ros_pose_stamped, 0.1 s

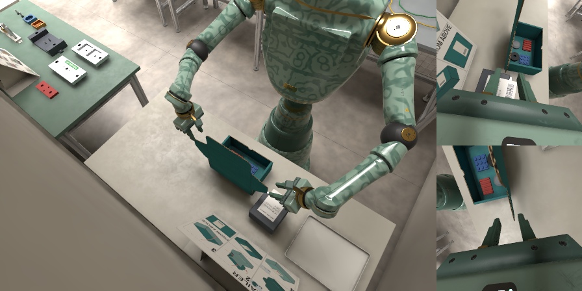R 529 -204 1046, 0 18 -98, 100 -4 -1, 37. L 544 171 1013, -2 -71 -70, -100 4 0, 35. Base. Camera 882 246 1919, -36 -34 -87, -59 81 -8
right_pose: {position: {x: 0.5288, y: -0.2039, z: 1.0459}, orientation: {x: -0.717, y: -0.691, z: -0.062, w: 0.064}}
right_gripper: {position: 0.0370}
left_pose: {position: {x: 0.5444, y: 0.1712, z: 1.0127}, orientation: {x: 0.640, y: -0.665, z: 0.269, w: 0.276}}
left_gripper: {position: 0.0351}
base: {forward: 0.0000, left: 0.0000, turn_left: 0.000}

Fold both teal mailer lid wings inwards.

right_pose: {position: {x: 0.5325, y: -0.2039, z: 1.0464}, orientation: {x: -0.717, y: -0.691, z: -0.067, w: 0.058}}
right_gripper: {position: 0.0340}
left_pose: {position: {x: 0.5475, y: 0.1703, z: 1.0124}, orientation: {x: 0.641, y: -0.665, z: 0.268, w: 0.273}}
base: {forward: 0.0000, left: 0.0001, turn_left: 0.000}
